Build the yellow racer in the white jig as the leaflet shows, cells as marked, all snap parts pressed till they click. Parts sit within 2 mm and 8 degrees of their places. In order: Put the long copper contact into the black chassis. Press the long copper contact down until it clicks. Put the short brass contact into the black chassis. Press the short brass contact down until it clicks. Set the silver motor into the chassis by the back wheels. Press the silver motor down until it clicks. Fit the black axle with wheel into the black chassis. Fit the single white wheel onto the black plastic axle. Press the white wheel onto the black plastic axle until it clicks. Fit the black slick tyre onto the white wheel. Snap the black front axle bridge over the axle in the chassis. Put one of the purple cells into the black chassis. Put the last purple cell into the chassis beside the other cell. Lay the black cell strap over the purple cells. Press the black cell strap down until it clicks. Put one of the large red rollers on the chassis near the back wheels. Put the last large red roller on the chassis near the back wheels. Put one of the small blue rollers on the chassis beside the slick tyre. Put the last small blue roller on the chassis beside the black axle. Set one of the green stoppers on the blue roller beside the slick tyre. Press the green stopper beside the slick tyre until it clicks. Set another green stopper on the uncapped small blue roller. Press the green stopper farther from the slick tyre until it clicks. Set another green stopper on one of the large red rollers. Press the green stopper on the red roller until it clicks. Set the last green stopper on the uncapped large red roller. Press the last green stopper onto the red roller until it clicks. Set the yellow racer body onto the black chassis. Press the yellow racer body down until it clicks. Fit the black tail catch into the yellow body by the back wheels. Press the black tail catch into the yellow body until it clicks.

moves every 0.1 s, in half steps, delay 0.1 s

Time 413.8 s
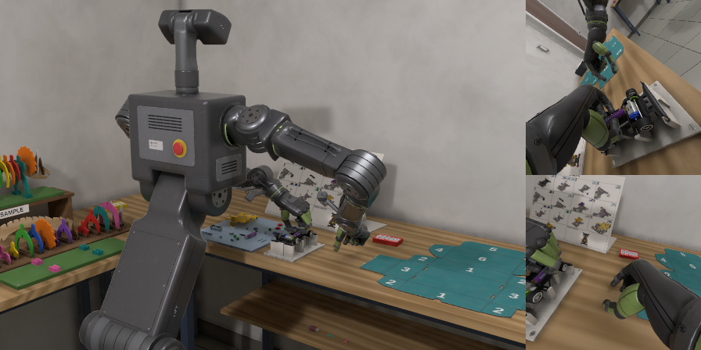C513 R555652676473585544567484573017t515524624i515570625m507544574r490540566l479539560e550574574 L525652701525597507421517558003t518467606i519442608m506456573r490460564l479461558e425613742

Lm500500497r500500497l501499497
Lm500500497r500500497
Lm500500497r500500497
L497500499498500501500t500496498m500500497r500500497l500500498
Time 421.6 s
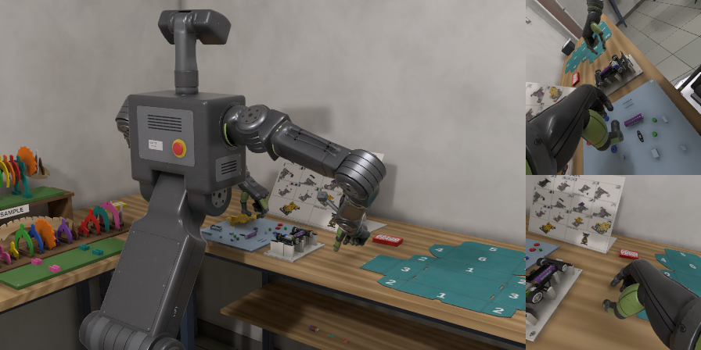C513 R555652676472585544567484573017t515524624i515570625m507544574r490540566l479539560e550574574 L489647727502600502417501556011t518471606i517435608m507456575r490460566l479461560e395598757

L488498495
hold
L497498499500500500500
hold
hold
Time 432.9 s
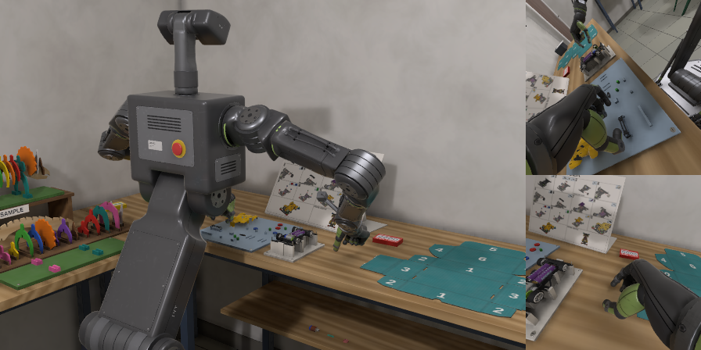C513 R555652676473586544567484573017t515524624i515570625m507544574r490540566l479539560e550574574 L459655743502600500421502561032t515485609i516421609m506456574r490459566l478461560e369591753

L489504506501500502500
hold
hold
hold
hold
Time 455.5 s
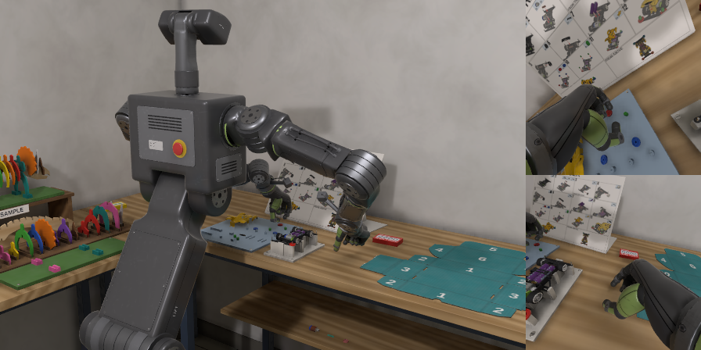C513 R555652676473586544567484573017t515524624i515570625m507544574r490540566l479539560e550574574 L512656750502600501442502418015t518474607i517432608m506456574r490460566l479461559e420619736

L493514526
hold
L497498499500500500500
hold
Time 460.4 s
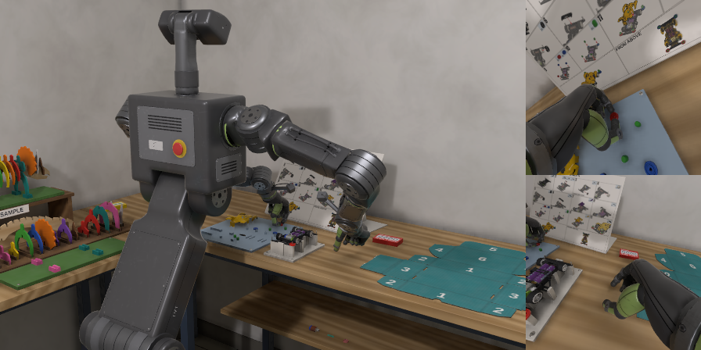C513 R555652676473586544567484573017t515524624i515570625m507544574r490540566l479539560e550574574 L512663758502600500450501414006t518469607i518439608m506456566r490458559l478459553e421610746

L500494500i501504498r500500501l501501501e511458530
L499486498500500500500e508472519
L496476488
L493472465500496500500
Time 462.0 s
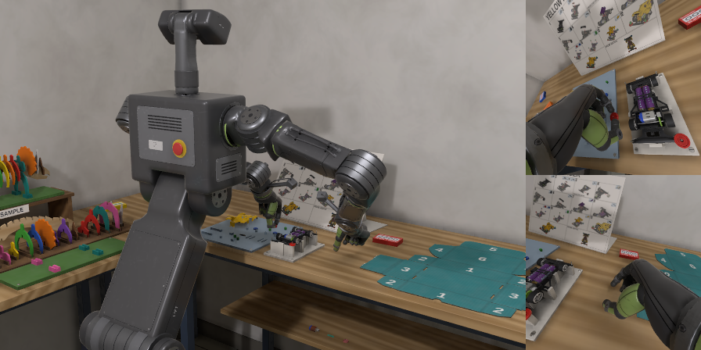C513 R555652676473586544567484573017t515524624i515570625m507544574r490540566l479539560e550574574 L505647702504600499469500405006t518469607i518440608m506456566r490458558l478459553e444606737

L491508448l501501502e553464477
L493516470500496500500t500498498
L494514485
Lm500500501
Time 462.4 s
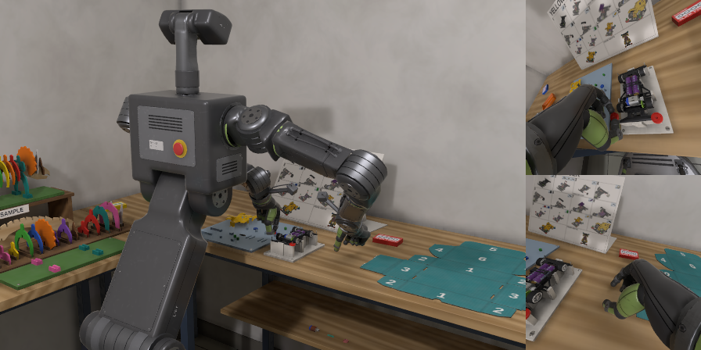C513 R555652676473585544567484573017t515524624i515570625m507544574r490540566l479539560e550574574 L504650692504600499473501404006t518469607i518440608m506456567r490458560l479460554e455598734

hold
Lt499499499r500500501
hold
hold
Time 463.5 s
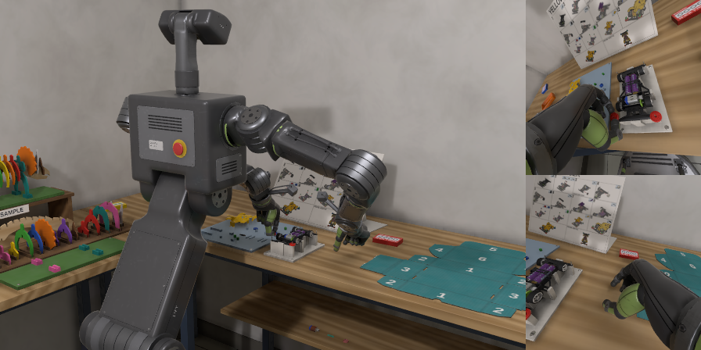C513 R555652676473585544567484573017t515524624i515570625m507544574r490540566l479539560e550574574 L504650692504600499473500404006t518469607i518440608m506456567r490459561l479460555e455598733

L495502498
L496502500
hold
L497502499
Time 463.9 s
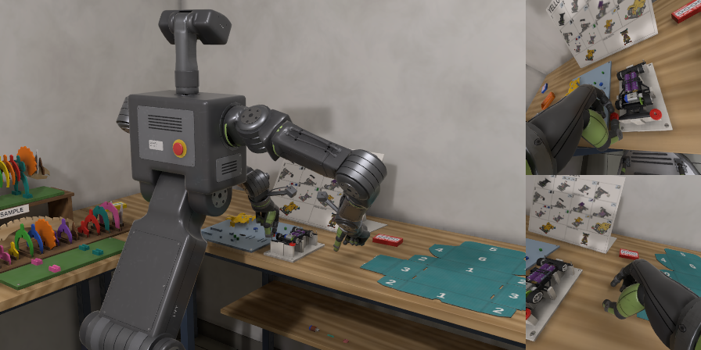C513 R555652676473585544567484573017t515524624i515570625m507544574r490540566l479539560e550574574 L503651692504600499473500404006t518469607i518440608m506456567r490459561l479460555e455599733

L499504498e496512493
L499506498e494516492
L498506501e493512495
L496506502500500500500e495510496
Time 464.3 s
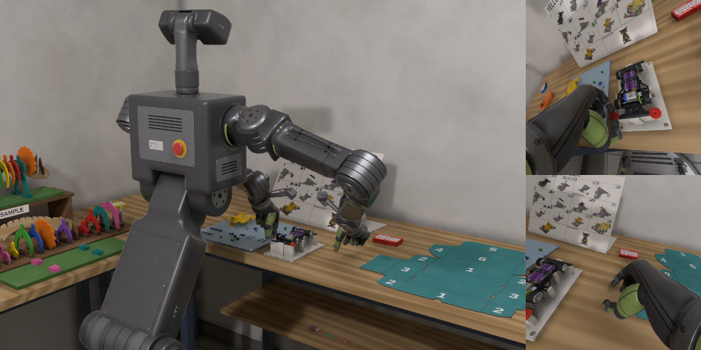C513 R555652676473585544567484573017t515524624i515570625m507544574r490540566l479539560e550574574 L503652692504600499473500404006t518469607i518440608m506456567r490459561l479460555e454601732

L496506500e495512494
L497504499e497510495
hold
hold
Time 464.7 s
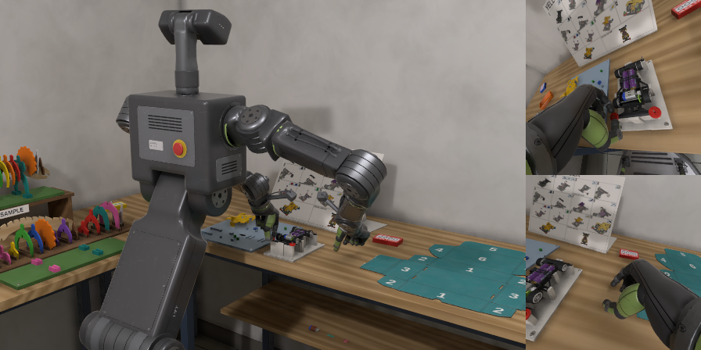C513 R555652676473586544567484573017t515524624i515570625m507544574r490540566l479539560e550574574 L503654692504600499473500404006t518469607i518440608m506456567r490459561l479460555e452603732

hold
L498496501t500499499i500502499
L498494501t500501500i500501500
L498488501t500502500i500498500e511484503
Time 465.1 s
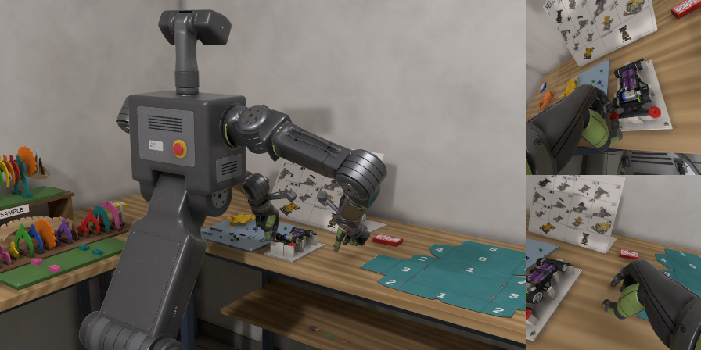C513 R555652676472585544567484573017t515524624i515570625m507544574r490540566l479539560e550574574 L503654692504600499473500404006t518469607i518440608m506456567r490459561l479460555e453603732

L499484503t500505501i500495500e514476509
L499480516500504500500t500503500i500494500m500500501r500500501l500500501e499484516
L499482537500510500500i499496500m500501504r500501503l500500502e476496528
L501498570501518502500m500501505r500502503l500501504e450502547
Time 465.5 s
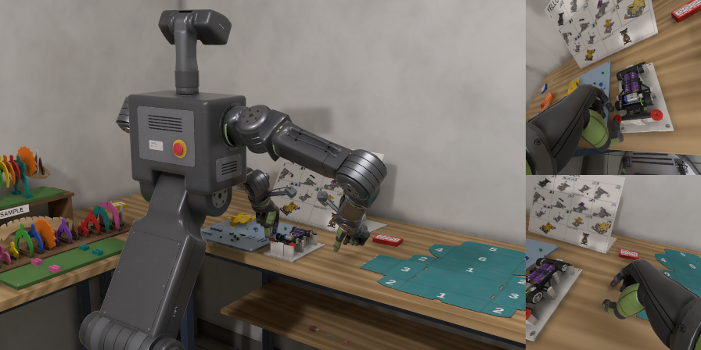C513 R555652676472585544567484573017t515524624i515570625m507544574r490540566l479539560e550574574 L503651693504600499472500404012t518473608i518436608m506456568r490459561l479460555e453600734

L502516594499524503500m500500505r500501503l501501503e438492562
L505524604499526503500t500499499m500500503r500500502l500500502e438474567
L505524604500526500500r500500502l500500501e442464562
L505526604500526500500l500500501e443464555
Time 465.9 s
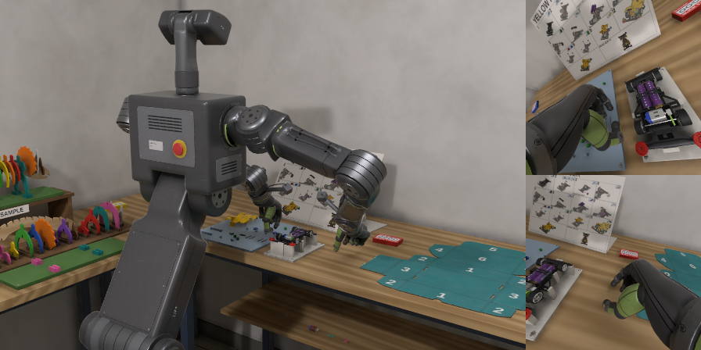C513 R555652676473586544567484573017t515524624i515570625m507544574r490540566l479539560e550574574 L504653712502600499456499410013t518473607i517434608m506456573r490460564l479461559e441597747

L504526597501524502500r500500501e448470543
L502524573502520499500e462480527
L500522547502512499500
L498512522500506500500
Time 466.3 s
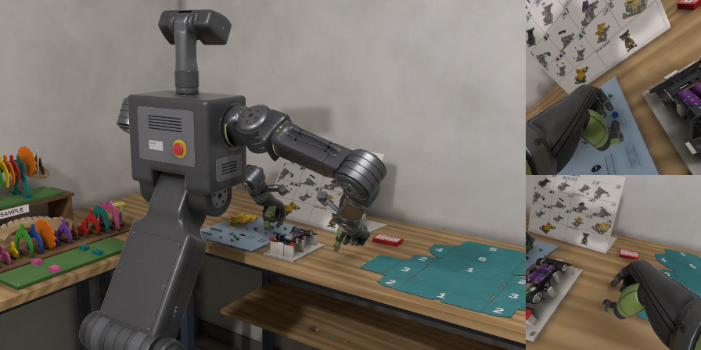C513 R555652676472586544567484573017t515524624i515570625m507544574r490540566l479539560e550574574 L506659732501600499441500419012t518472606i517434608m506457574r490460566l478461559e430591756

hold
hold
hold
hold
L498510496
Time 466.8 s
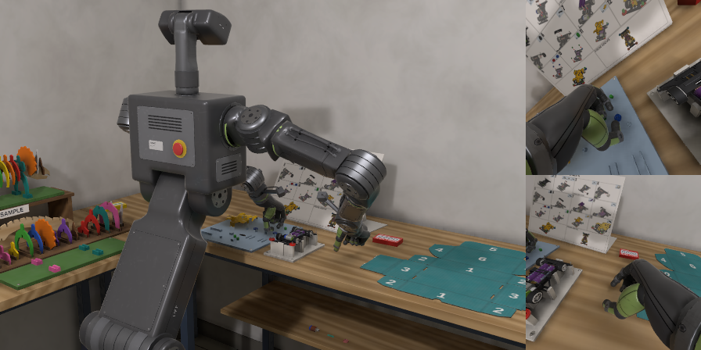C513 R555652676472585544567484573017t515524624i515570625m507544574r490540566l479539560e550574574 L506661735500600499439500421012t518472606i517434608m506457574r490460566l478461560e429590757

L499520494
L498514496
hold
hold
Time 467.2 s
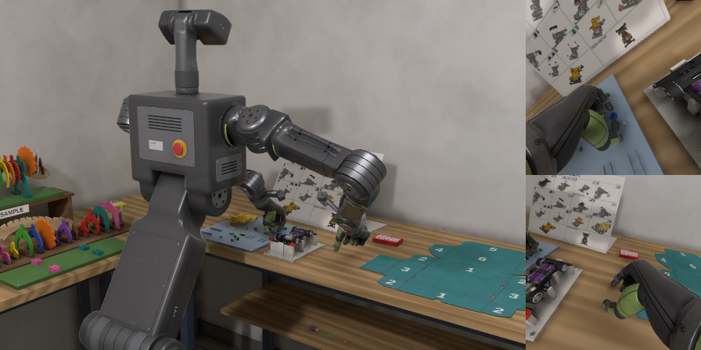C513 R555652676472585544567484573017t515524624i515570625m507544574r490540566l479539560e550574574 L506664734500600499439499421012t518472606i517434608m506457574r490460566l478461560e429592756

hold
Lt500495500i501505499
hold
Li501505500
Li501505500
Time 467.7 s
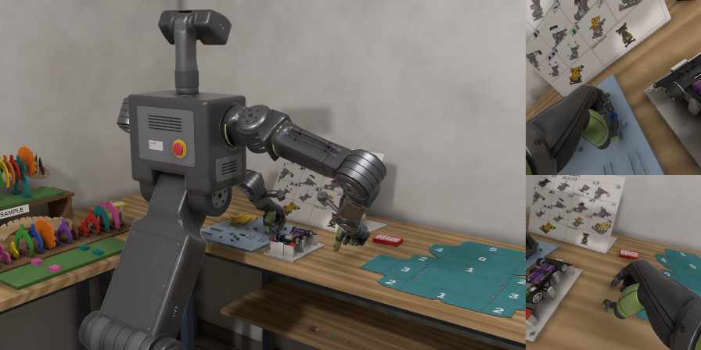C513 R555652676473586544567484573017t515524624i515570625m507544574r490540566l479539560e550574574 L506664735500600499439500421006t518468606i518438607m506457574r490460566l478461560e429592756

Lt500499500i500505500
Lt500502500i500505500
Lt500501499i500501499
Lt500498498i500502498m500500498r500500498l501500498
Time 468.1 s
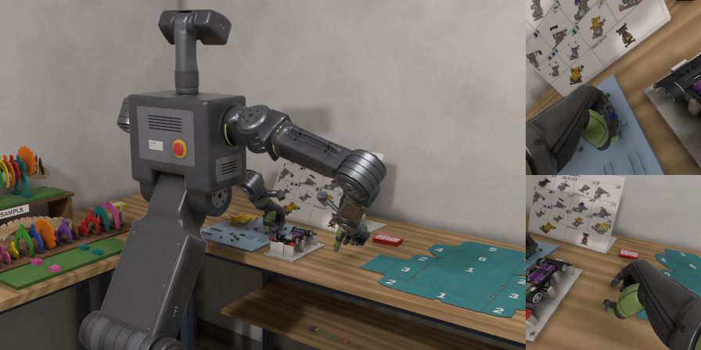C513 R555652676473586544567484573017t515524624i515570625m507544574r490540566l479539560e550574574 L506664735500600499439500421004t518469606i518442608m506457574r490460566l478461560e429592756

Lt500496498m500500497r500500497
Lt500496499i500503499m500500497l501500497
Lm500500497r500500497
Li501505498m500500497r500500497l501500497
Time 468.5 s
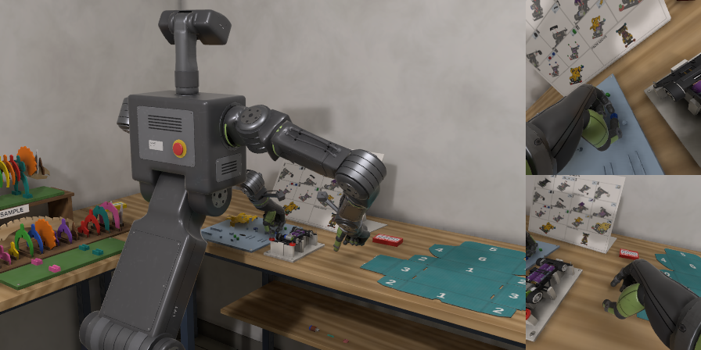C513 R555652676473585544567484573017t515524624i515570625m507544574r490540566l479539560e550574574 L506664735500600499439500421003t518467606i518441608m506457571r490460563l479461557e429592756

Lm500500497
L497494499m500500497r500500497l500500498
L499484498
L506474495502506499500m500500497r500499498l500499498
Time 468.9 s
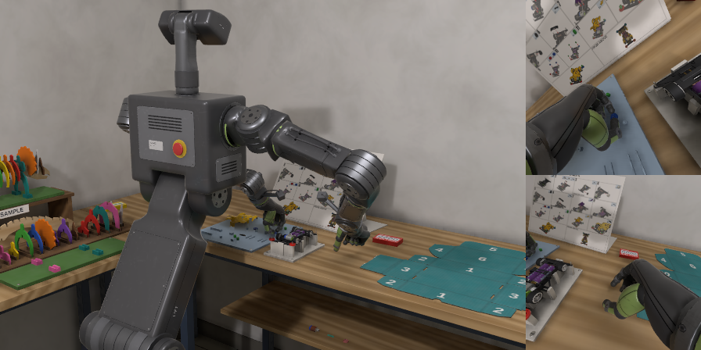C513 R555652676472586544567484573017t515524624i515570625m507544574r490540566l479539560e550574574 L506663734500600499439499421003t518467606i518441608m506456567r490460560l479461554e429592756

L513468486502520499500
L525468478500532500500
L531468473500540500500m500499499r499499499l500499499e518464509
L537470467499546498500
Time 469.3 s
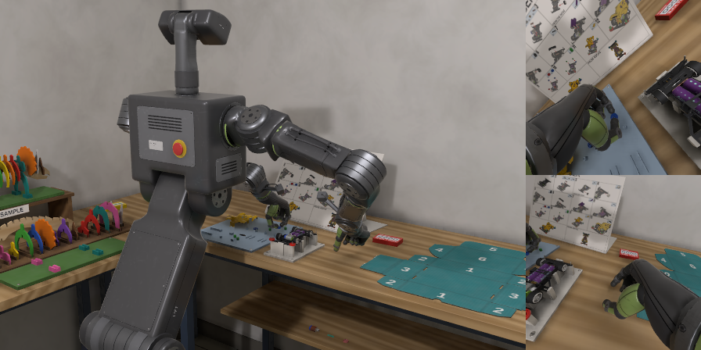C513 R555652676473586544567484573017t515524624i515570625m507544574r490540566l479539560e550574574 L510657731500600500426500433003t518467606i518441608m507456565r490459558l479460553e430589757

L536472465500550500500
L538472464500550500500
L539474466500550500500e527466499
L537478467499550498500e530462498
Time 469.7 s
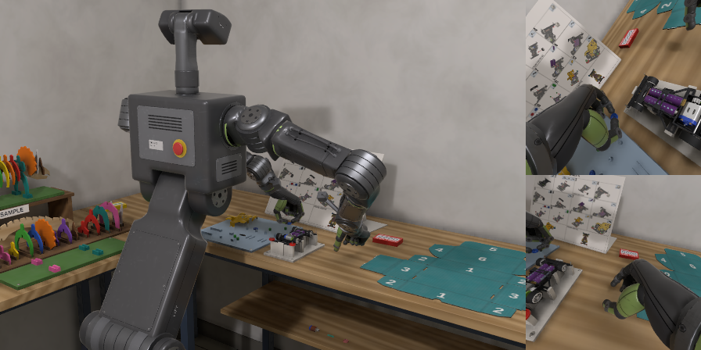C513 R555652676473586544567484573017t515524624i515570625m507544574r490540566l479539560e550574574 L519651723500600500406500465004t518467606i518441608m506456564r490459558l478459552e435581758

L538482464499550498500
L538488464500550500500
L537492467500550500500
L537494467500550500500
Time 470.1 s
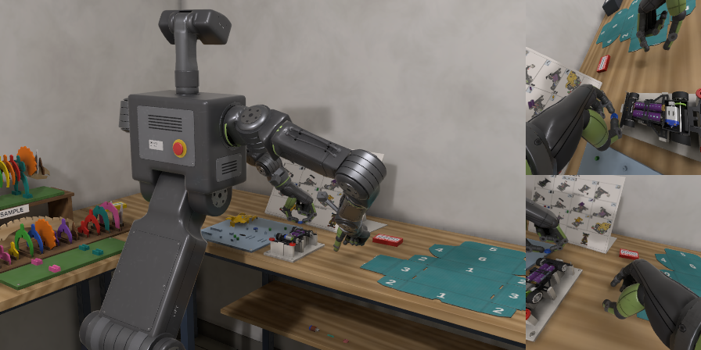C513 R555652676473585544567484573017t515524624i515570625m507544574r490540566l479539560e550574574 L527648716500600500400500503004t518467606i518441608m506456564r490459558l478459552e442573757

L537494467500550500500
L535496468500546500500e546482471
L531500473500540500500e529514473
L520506478499532498500e517534480
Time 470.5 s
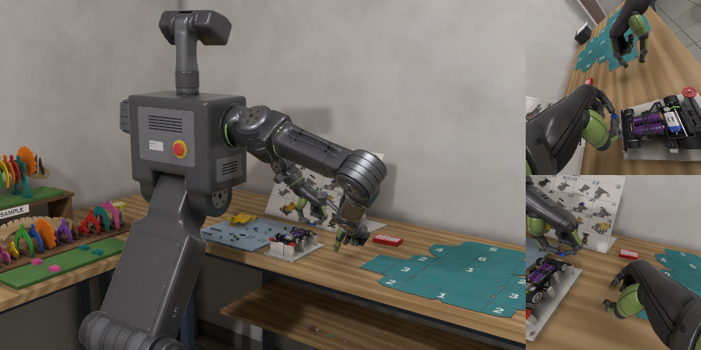C513 R555652676472585544567484573017t515524624i515570625m507544574r490540566l479539560e550574574 L536648709500600501407499537004t518467606i518441608m506456564r490459558l478459552e452567751

L513514486499522498500e511536483
L503518492500512500500e505532488
hold
L497500499
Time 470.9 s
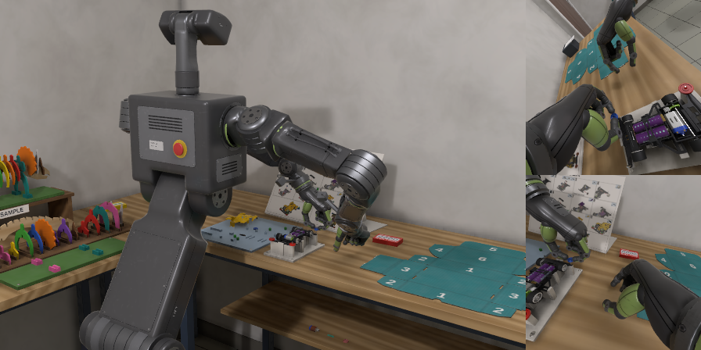C513 R555652676472586544567484573017t515524624i515570625m507544574r490540566l479539560e550574574 L539651706500600501413500550004t518467606i518441608m506456564r490459558l478459552e455574748

hold
L497498499
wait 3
L496498500
Le496512500
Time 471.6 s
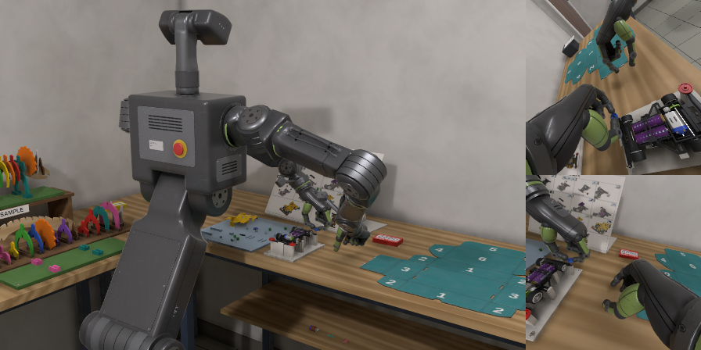C513 R555652676473586544567484573017t515524624i515570625m507544574r490540566l479539560e550574574 L539651706501600501413500550004t518467606i518441608m506456564r490459558l478459552e454574748

L496500500
L496502500e495518498
L497502499e494520497
L497502499e494520497
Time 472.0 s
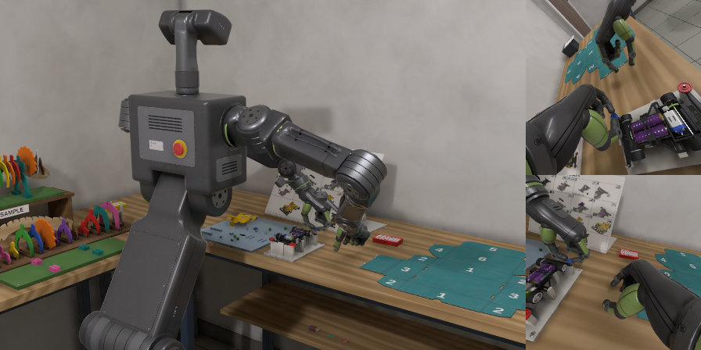C513 R555652676472585544567484573017t515524624i515570625m507544574r490540566l479539560e550574574 L539652706501600501413500550004t518467606i518441608m506456564r490459558l478459552e453577748

L497504499e500516496
L497506499e497518495
L497506499e497520495
L496508500e497518495
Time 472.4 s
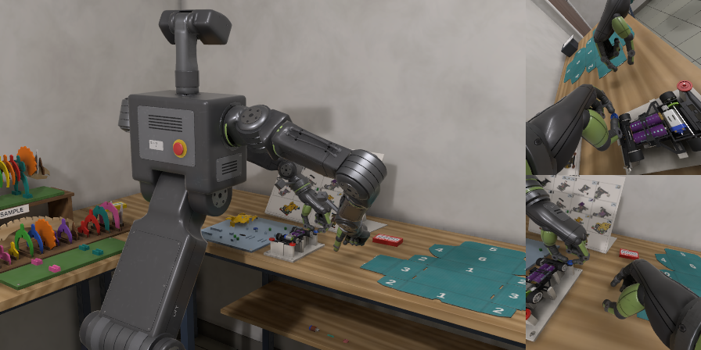C513 R555652676473585544567484573017t515524624i515570625m507544574r490540566l479539560e550574574 L539653706501600501413500550004t518467606i518441608m506456564r490459558l478459552e452581748

Le500512496
hold
hold
Li501504498r500499500
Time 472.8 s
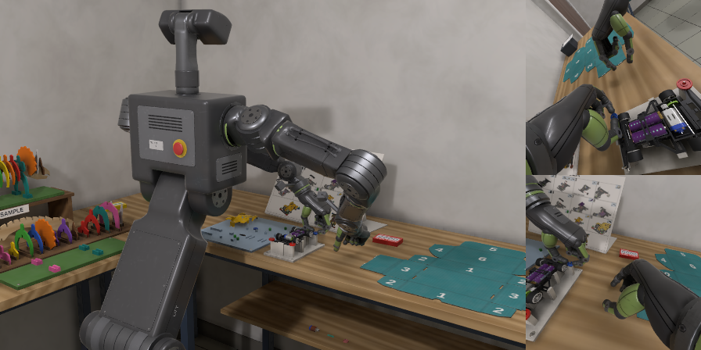C513 R555652676473586544567484573017t515524624i515570625m507544574r490540566l479539560e550574574 L538654706501600501413500550004t518467606i518441608m506456564r490459558l478459552e451583747

L497496499t500499499i500502499
L497494499t500501500i500499500r500501500
L498486501t500503500i500498500r500501500
L495478503500496500500t500505500i500495500
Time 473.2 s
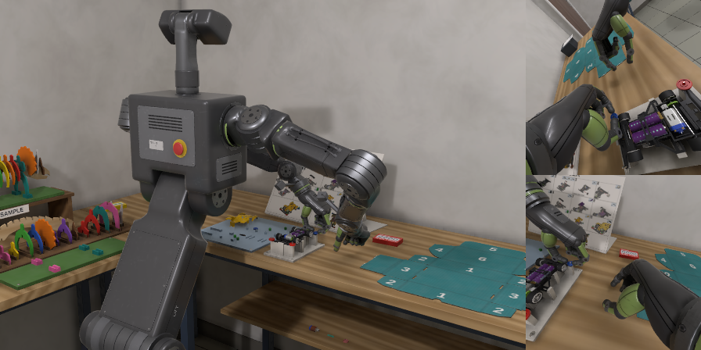C513 R555652676473585544567484573017t515524624i515570625m507544574r490540566l479539560e550574574 L538653706501600501413500550004t518467606i518441608m506456564r490459558l478459552e451583747

L474476518500482500500i499493500m500501503r500500502l500501502
L452480537500468500500m500500506r500500504
L436490550500454500500m500501507l500501505
L426502557500446500500m500500506
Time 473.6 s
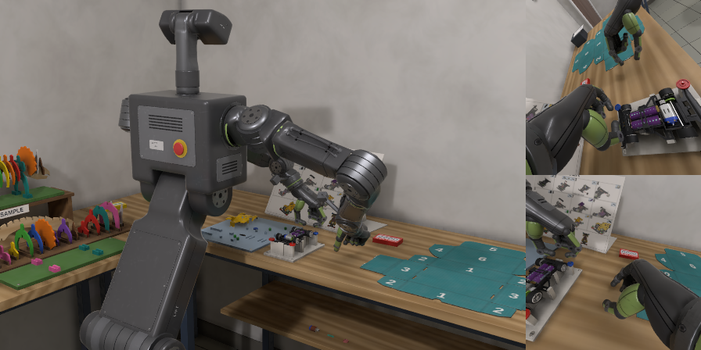C513 R555652676472585544567484573017t515524624i515570625m507544574r490540566l479539560e550574574 L532649712500600501406500534012t518472606i518434608m507456568r490459560l478460554e446580753

L424510558497444499500m500500504r500500502
L426512557499444498500m500500503r500500502l501500502
L426514557500444500500r500500502
L427514559500444500500r500500502l501500502
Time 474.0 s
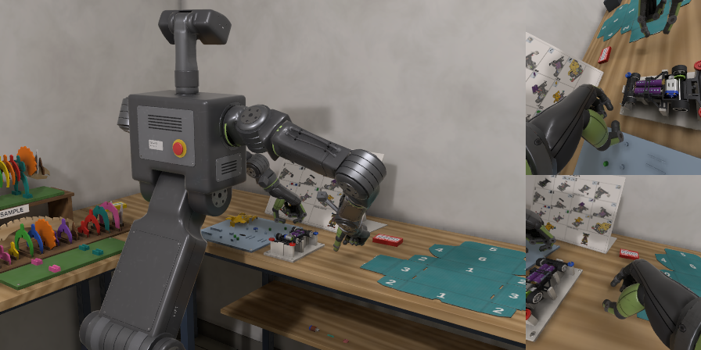C513 R555652677473586544567484573017t515524624i515570625m507544574r490540566l479539560e550574574 L516652725501600500400501493012t518472606i517434608m506457574r490459563l478461558e427586760

L425516560500444500500r500500502
L424516558500446500500e436520499
L426516557501446502500r500500501e443516498
L430518555501448502500e450516495
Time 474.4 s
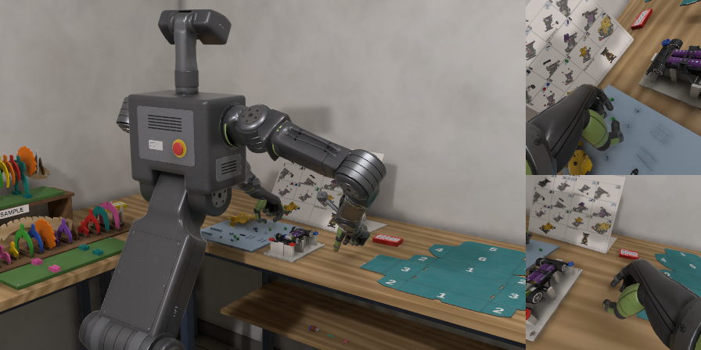C513 R555652676473585544567484573017t515524624i515570625m507544574r490540566l479539560e550574574 L500655738502600499412501452012t518472606i517434608m506457574r490459565l479461559e411592760

L444524543500458500500e461516491
L462526527500472500500
L481518512
L493506504503496501500
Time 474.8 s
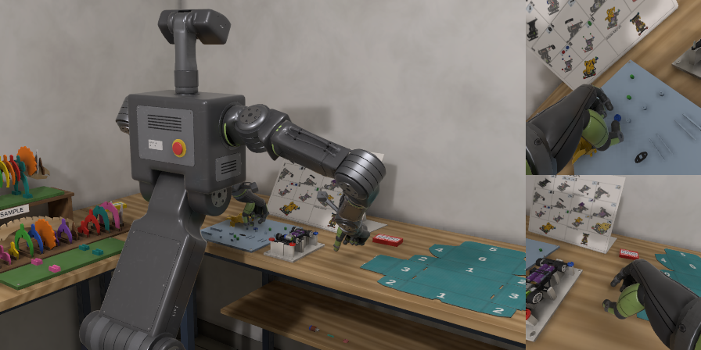C513 R555652676473585544567484573017t515524624i515570625m507544574r490540566l479539560e550574574 L489661746501600499429500430012t518472606i517434608m506457574r490459565l479461559e401596759

hold
hold
hold
hold
L501508497497502499500
